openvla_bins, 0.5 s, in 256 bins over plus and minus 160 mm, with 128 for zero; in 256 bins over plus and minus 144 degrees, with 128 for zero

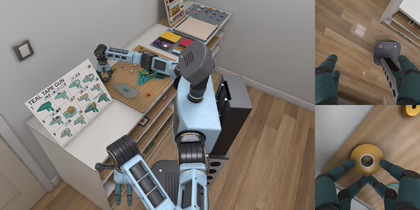R -356 -182 1512, -5 66 75, 97 -13 19, 46, tips 18 -31 131, 19 31 131, -19 5 132, -19 -5 131. L -109 272 777, -5 66 75, 3 -75 66, 112, tips 19 66 131, 19 -66 131, -19 -66 131, -19 66 131. Base. Camera 1064, 6 -66 -75

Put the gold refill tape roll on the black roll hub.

178 97 120 128 135 137 71 128 129 128 128 127 128 128 127 127 128 129 127 128 128 128 128 128 128 255 128 128 128 128 128 128 128 128 128 128 128 128 128 128 128
